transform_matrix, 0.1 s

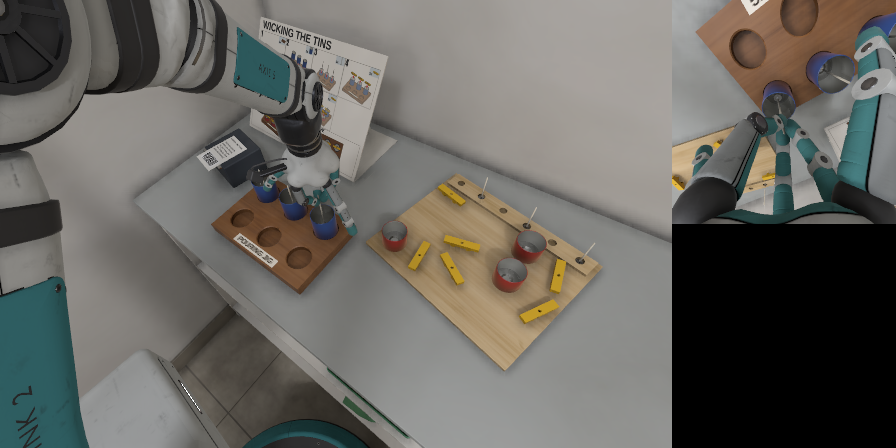R 536 302 135, 5 8 -100, 98 18 6, 0, tips 0 -8 147, 104 -34 136, 4 5 149, -6 6 147, -103 -34 137. Base. Camera 269 -102 672, 36 49 -80, 69 -71 -12
matrix: -0.183 0.982 0.050 0.536 0.981 0.179 0.076 0.302 0.066 0.063 -0.996 0.135; gripper: 0.000; thumb: 0.000 -0.008 0.147; index: 0.104 -0.034 0.136; middle: 0.004 0.005 0.149; ring: -0.006 0.006 0.147; little: -0.103 -0.034 0.137
base: 0.000 0.000 0.000

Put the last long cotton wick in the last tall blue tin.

matrix: -0.183 0.982 0.056 0.535 0.980 0.178 0.089 0.301 0.077 0.071 -0.995 0.114; thumb: 0.000 -0.005 0.145; index: 0.103 -0.033 0.136; middle: 0.002 0.001 0.146; ring: -0.004 0.005 0.146; little: -0.104 -0.033 0.136
